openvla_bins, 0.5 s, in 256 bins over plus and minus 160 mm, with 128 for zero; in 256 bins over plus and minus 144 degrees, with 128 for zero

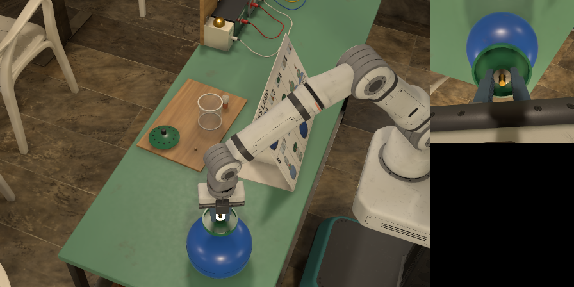R 13 186 1425, -1 64 77, 100 -5 6, 24. Base. Camera 1414, 1 -64 -76

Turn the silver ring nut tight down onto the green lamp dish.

128 128 128 127 165 172 33 128 128 128
